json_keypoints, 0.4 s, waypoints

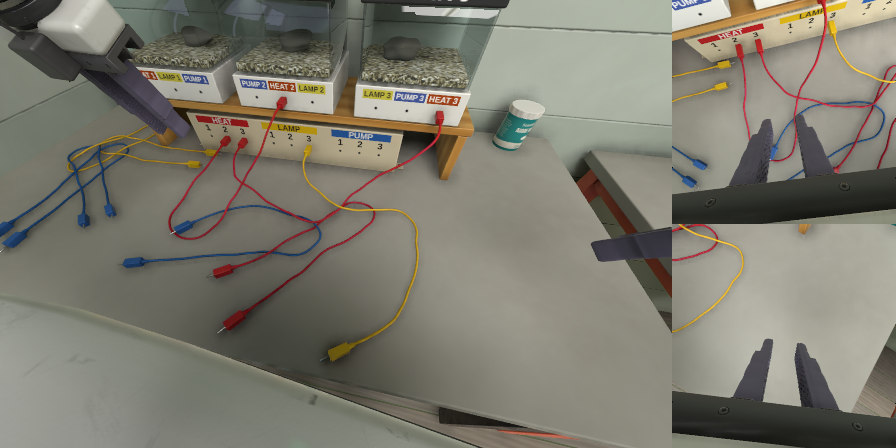R 388 -259 179, 37 20 -91, 49 -87 1, 30. L 417 379 216, 38 0 -93, 0 -100 0, 30. Base. Head 16 51. Camera 143 21 415, 60 18 -78, 28 -96 0
{"right": {"points": [344.2, -282.5, 287.7, 376.0, -236.6, 178.5, 400.5, -280.7, 178.8]}, "left": {"points": [371.1, 379.0, 326.7, 416.6, 354.0, 215.6, 416.4, 404.5, 215.7]}, "base": [0.0, 0.0, 0.000], "head": [0.286, 0.891]}

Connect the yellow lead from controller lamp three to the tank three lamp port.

{"right": {"points": [334.3, -211.9, 258.0, 345.4, -152.5, 151.3, 386.5, -181.7, 151.2]}, "left": {"points": [371.0, 379.2, 326.4, 416.5, 354.1, 215.3, 416.4, 404.6, 215.3]}, "base": [-0.2, 0.0, 0.000], "head": [0.285, 0.890]}
